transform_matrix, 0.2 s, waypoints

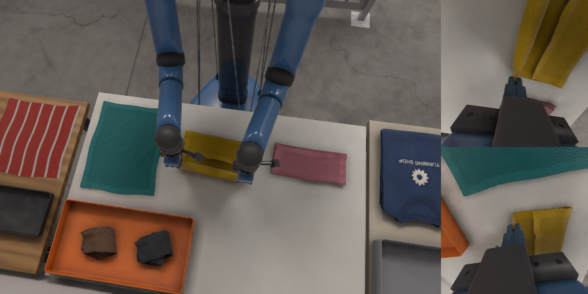R 511 -128 922, 4 0 -100, -100 -1 -4, 4. L 530 116 923, 4 0 -100, -100 -1 -4, 4. Base. Camera 801 85 2039, -31 -6 -95, -15 99 -1
right matrix: 0.008 -0.999 0.044 0.511 -1.000 -0.008 0.002 -0.128 -0.002 -0.044 -0.999 0.922; gripper: 0.004
left matrix: 0.005 -0.999 0.043 0.530 -1.000 -0.005 -0.003 0.116 0.003 -0.043 -0.999 0.923; gripper: 0.004
base: 0.000 0.000 0.000

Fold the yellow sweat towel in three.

right matrix: 0.009 -0.992 0.123 0.486 -1.000 -0.008 0.004 -0.126 -0.003 -0.123 -0.992 0.930; gripper: 0.002
left matrix: 0.005 -0.991 0.130 0.505 -1.000 -0.005 -0.002 0.117 0.003 -0.130 -0.991 0.931; gripper: 0.003
